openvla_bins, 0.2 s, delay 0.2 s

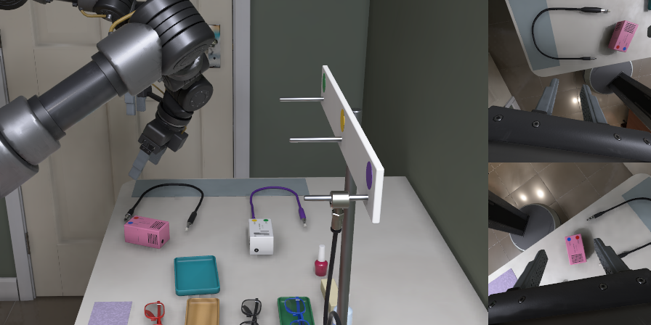R -205 6 1411, -47 73 50, 36 -36 86, 76. L -251 -127 1582, -1 96 29, -36 27 -89, 36. Camera 730, 0 -92 -38

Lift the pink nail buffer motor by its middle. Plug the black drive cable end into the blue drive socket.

128 135 131 128 128 128 176 127 140 126 119 206 148 84
